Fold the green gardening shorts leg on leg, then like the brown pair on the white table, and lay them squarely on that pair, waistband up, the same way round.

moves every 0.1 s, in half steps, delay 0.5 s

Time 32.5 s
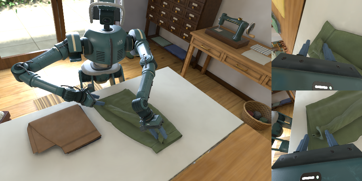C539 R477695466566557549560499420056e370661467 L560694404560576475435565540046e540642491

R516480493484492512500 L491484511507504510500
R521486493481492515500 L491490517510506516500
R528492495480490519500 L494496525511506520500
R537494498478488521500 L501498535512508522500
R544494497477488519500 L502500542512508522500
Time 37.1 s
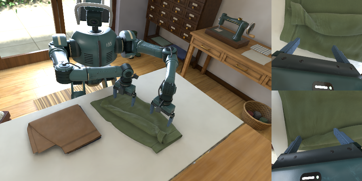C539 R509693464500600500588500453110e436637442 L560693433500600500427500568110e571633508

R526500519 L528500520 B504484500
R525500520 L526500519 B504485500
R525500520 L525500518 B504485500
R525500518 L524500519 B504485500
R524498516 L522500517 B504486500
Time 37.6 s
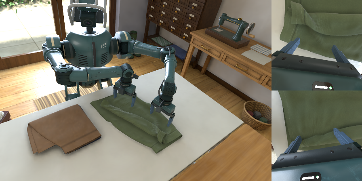C539 R509693463500600500588500453110e437637441 L560693433500600500427500568110e567634508

R521500516 L521500516 B504487500
R519500515 L519500515 B503488500
R518500513 L518500513 B503489500
R517500512 L518500513 B503490500
R515500513 L515500510 B503491500
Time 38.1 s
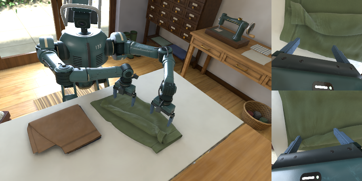C539 R509693463500600500588500453110e437637440 L560693433500600500427500568110e564634509

R514500509 L512500510 B502492500
R511500509 L511500509e501492507 B501494500
R508500506 L510500507e501496504 B501495500
R507500504 L507498504e501500501 B501496500
R506500503 Le501500501 B501497500
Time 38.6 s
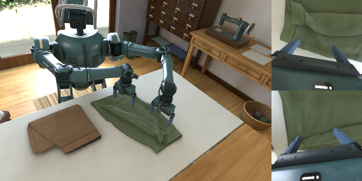C539 R509693463500600500588500453110e437638440 L561693433500600500427500568110e561634509

L503500503
hold
hold
hold
R500506500 L500506500
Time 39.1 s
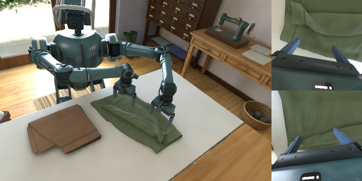C539 R509693463500600500588500453110e436638441 L560693433500600500427500568110e559634509

R499514501 L499514499
R497522500 L497522500
R497526500 L497526500
R497530500 L497528500
R497532500 L497530500
R499530499 L497530500
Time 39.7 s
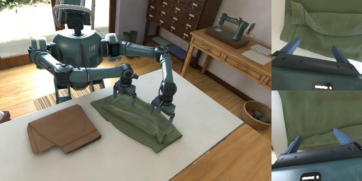C539 R509693463500600500588500453110e437638441 L561693433500600500427500568110e559634509

R497526500 L499526499
R499522501 L499522499
R499518501 L499518499
R500510500
hold
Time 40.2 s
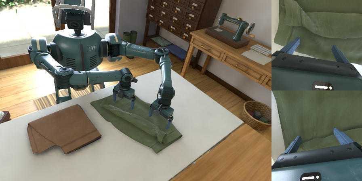C539 R508700463500600500588500453110e436642440 L560700433500600500427500568110e559637508

hold
R499498499 L499496499
R499492499 L499490499
R497492497 L497490497
R497494497500502500500 L497494497500498500500
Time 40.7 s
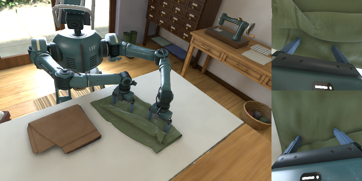C539 R508705463500600500588500453110e436644440 L560705433500600500427500568110e559639508

R496498496 L496498496500496500500
R494498494500502500500 L493500493500496500500
R492500491500502500500 L490500490500496500500
R489500488500502500500 L489500486500494500500
R488500484500502500500 L488500484500494500500
